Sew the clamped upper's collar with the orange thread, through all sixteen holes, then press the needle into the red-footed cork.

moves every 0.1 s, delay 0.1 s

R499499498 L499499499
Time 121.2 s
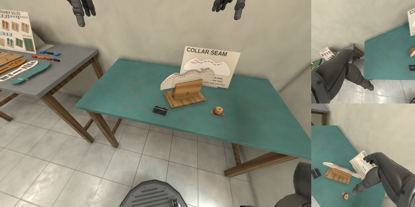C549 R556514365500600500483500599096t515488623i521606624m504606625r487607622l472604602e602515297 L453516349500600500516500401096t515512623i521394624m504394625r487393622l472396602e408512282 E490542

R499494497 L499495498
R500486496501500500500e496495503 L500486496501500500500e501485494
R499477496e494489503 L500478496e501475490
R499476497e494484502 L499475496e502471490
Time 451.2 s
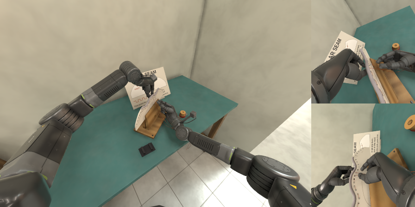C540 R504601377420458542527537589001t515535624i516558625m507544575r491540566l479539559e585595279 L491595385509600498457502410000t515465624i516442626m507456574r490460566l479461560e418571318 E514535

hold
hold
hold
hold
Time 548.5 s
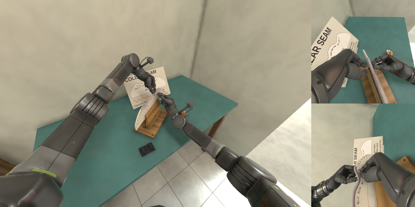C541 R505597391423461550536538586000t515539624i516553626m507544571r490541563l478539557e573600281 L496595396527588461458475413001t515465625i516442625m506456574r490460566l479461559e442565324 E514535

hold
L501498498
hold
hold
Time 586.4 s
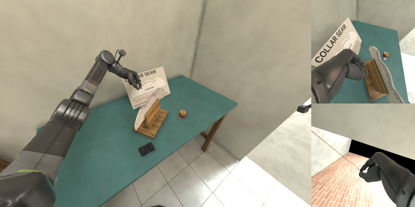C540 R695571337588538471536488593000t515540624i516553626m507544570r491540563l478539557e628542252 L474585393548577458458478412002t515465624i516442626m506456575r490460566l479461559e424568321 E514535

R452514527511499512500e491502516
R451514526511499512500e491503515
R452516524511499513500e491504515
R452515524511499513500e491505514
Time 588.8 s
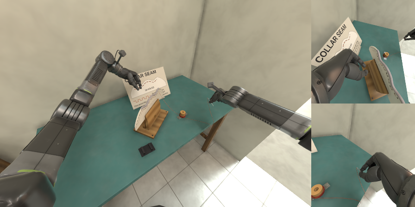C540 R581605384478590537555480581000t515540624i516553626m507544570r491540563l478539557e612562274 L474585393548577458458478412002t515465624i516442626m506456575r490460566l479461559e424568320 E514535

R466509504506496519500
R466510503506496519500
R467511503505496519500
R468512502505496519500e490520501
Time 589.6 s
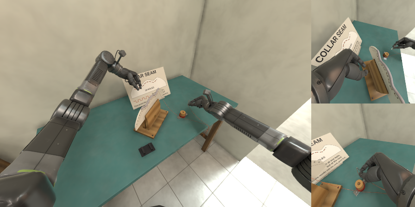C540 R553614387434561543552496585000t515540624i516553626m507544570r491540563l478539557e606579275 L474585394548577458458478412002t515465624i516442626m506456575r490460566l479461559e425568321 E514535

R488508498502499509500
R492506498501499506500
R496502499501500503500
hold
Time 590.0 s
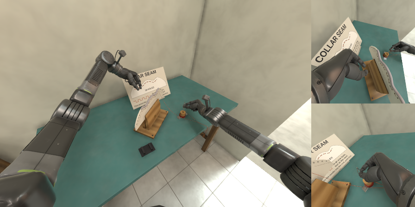C540 R546618387425549543551502586000t515540624i516553626m507544570r491540563l478539557e603586274 L474585393548577458458478412002t515465624i516442626m506456575r490460566l479461559e424568321 E514535

hold
hold
hold
hold
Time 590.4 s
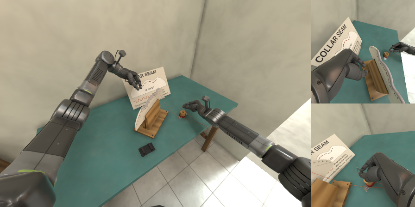C540 R546618387424548544551502586000t515540624i516553626m507544570r491540563l478539557e602587274 L474585393548577458458478412002t515465624i516442626m506456575r490460566l479461559e425568321 E514535

R502498499
hold
R502499499
hold
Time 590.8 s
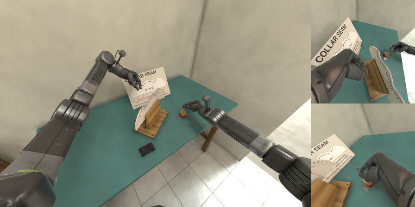C540 R546618387424549544551502586000t515540624i516553626m507544570r491540563l478539557e603586274 L474585393548577458458478412002t515465624i516442626m506456575r490460566l479461559e425568321 E514535

hold
hold
hold
hold
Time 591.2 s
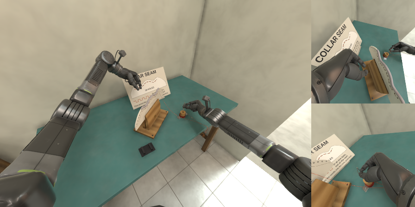C540 R546618387424549544551502586000t515540624i516553626m507544570r491540563l478539557e603586274 L474585393548577458458478412002t515465624i516442626m506456575r490460566l479461559e425568321 E514535

hold
hold
hold
hold
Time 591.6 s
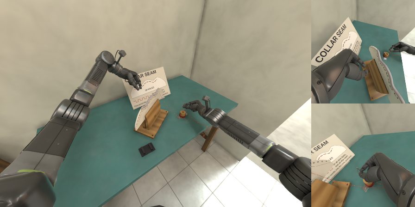C540 R546618387424549544551502586000t515540624i516553626m507544570r491540563l478539557e603586274 L474585393548577458458478412002t515465624i516442626m506456575r490460566l479461559e425568321 E514535

hold
hold
hold
hold
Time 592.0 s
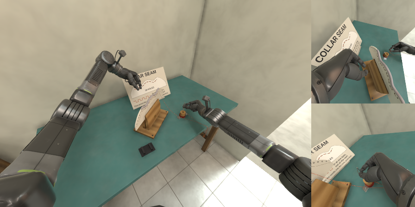C540 R546618387424549544551502586000t515540624i516553626m507544570r491540563l478539557e603586274 L474585393548577458458478412002t515465624i516442626m506456575r490460566l479461559e425568321 E514535

hold
R500501499499500501500
R500504498498500502500
R501505498497500502500
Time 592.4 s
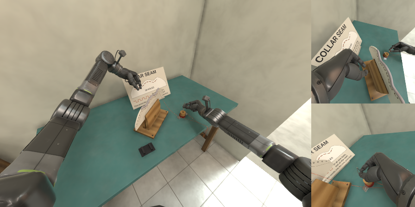C540 R546619387424548544551502586000t515540624i516553626m507544570r491540563l478539557e603586274 L474585393548577458458478412002t515465624i516442626m506456575r490460566l479461559e425568321 E514535

R501505498497500502500
R501505498
R500506498
R500507498
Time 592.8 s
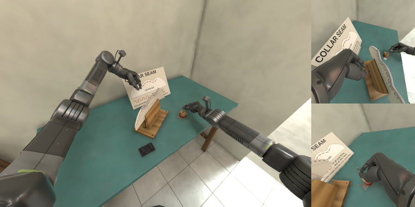C540 R547621387423548542551507586000t515540624i516553626m507544570r491540563l478539557e603585274 L474585393548577458458478412002t515465624i516442626m506456575r490460566l479461559e425568321 E514535

R500506499
R500506499
R500504499
R500502498
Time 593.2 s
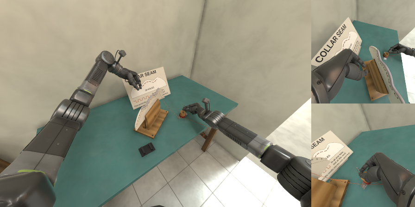C540 R547624387423548542551507586000t515540624i516553626m507544570r491540563l478539557e602587274 L474585393548577458458478412002t515465624i516442626m506456575r490460566l479461559e425568321 E514535

hold
hold
R500499499
hold
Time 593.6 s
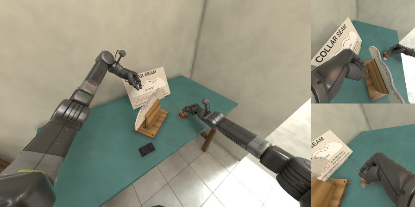C540 R547625387423548542551507586000t515540624i516553626m507544570r491540563l478539557e601587274 L474585393548577458458478412002t515465624i516442626m506456575r490460566l479461559e425568321 E514535

hold
hold
hold
R500500498t501507498i501493498r499501499l501501499
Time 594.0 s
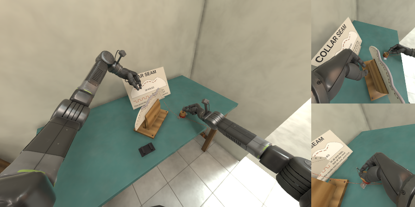C540 R547625387423548542551507586000t515540624i516553626m507544570r491540563l478539557e601587274 L474585393548577458458478412002t515465624i516442626m506456575r490460566l479461559e425568321 E514535

R500502498t501511496i502488496m500500497r499500497l501501498
R500503499t501512496r500500497l501501498
R500503499t502512496i502488495m500500497r500500497l500500498
R500504499m500500497r500501497l500500498
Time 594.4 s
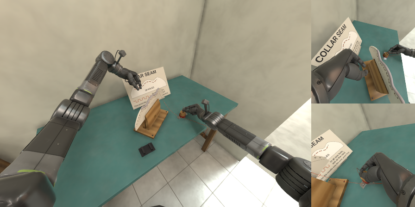C540 R546626387423548542551507586000t514541624i516552626m507544568r490541561l479540555e601588274 L474585393548577458458478412002t515465624i516442626m506456575r490460566l479461559e425568321 E514535

R501504498m500500497l500500498
R501503499
Rm500501498r500501498l500501498
R500502499
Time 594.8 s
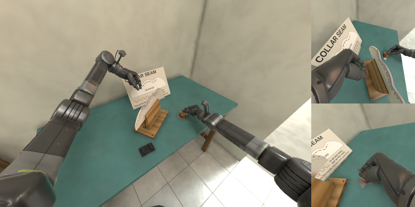C540 R547627387423548542551507586000t515541624i517552625m507544565r490541558l478540553e601588274 L474585394548577458458478412002t515465624i516442626m506456575r490460566l479461559e425568321 E514535

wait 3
R501500498t501511496i502489496m500500499r500501499
Rt500507497i501493497m500499502r500500501l500500501
Rt500499499i500502499m500498507r500499504l500499503
Rt500493500i499507500m500500507r500498509l500499505
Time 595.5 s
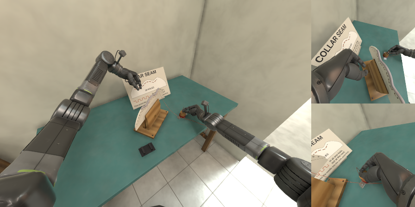C540 R547628387423548542551507586000t515540624i516552625m507544565r490542557l478541552e600588274 L474585394548577458458478412002t515465624i516442626m506456575r490460566l479461559e425568321 E514535

Rt500493500i499508500m500500504l501499504
R500498499t500494501i499507501m500500502
R501497498i500503500m500500502r500500502l500500502
R506495495t500499500m500500502l500500502
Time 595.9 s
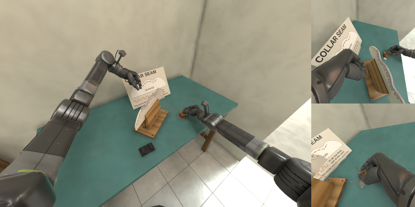C540 R547628387423548542551507586004t515533624i516561625m507544571r490540565l479540556e600589274 L474585393548577458458478412002t515465624i516442626m506456575r490460566l479461559e425568321 E514535

R512493492t500498500i500503500m500500502
R519489488t500492500i499508500l500500501
R523484484t500487500i499513500m500500502l500500501e525483488
R527478480e529479485
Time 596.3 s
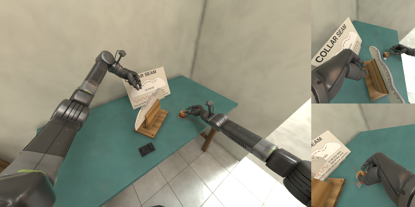C540 R552625384423548542551507586012t515528624i515566625m507544573r490540566l478540558e604587272 L474585393548577458458478412002t515465624i516442626m506456575r490460566l479461559e425568320 E514535

R527472478e530477482
R525468477l501499501e528476480
R522467478e525475481
R518468481e521477483
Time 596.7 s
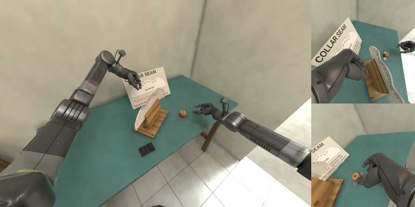C540 R562614376423548542551507586024t515520624i515574625m507544574r490540566l479539559e616579264 L474585393548577458458478412002t515465624i516442626m506456575r490460566l479461559e424568321 E514535

R515472484e516480486
R510478488e512484489
R507483491e508488493
R504490494e504493496
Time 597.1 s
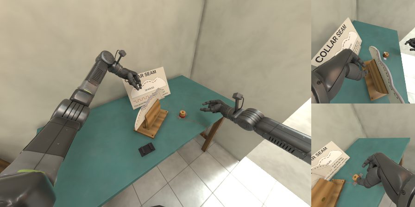C540 R568604370423548542551507586025t515519624i515574625m507544574r490540566l479539560e623571258 L474585394548577458458478412002t515465624i516442626m506456575r490460566l479461559e424568321 E514535

Re501497499
hold
hold
hold
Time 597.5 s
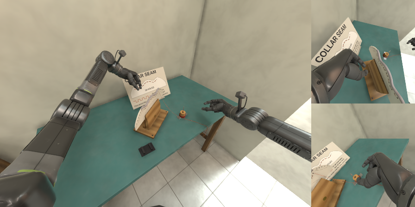C540 R569603369423548542551507586025t515519624i515574625m507544574r490540566l479539560e625570256 L474585394548577458458478412002t515465624i516442626m506456575r490460566l479461559e424568321 E514535

hold
hold
R499499499
hold
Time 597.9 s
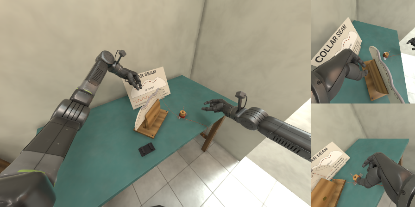C540 R569603369423548542551507586025t515519624i515574625m507544574r490540566l479539560e624570256 L474585394548577458458478412002t515465624i516442626m506456575r490460566l479461559e424568321 E514535

hold
hold
hold
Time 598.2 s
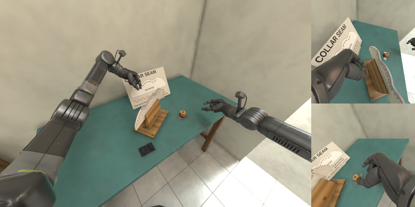C540 R568603369423548542551507586025t515519624i515574625m507544574r490540566l479539560e624570256 L474585394548577458458478412002t515465624i516442626m506456575r490460566l479461559e424568321 E514535

hold
hold
hold
hold
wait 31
done
